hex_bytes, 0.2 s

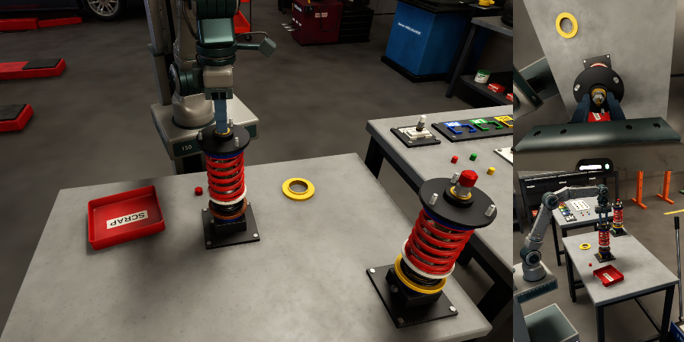R -68 318 563, -1 100 0, 9 0 -100, 31. Base. Camera 618, 0 62 79, 100 0 0

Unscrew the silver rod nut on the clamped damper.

8018028018077F6D02B78800800800
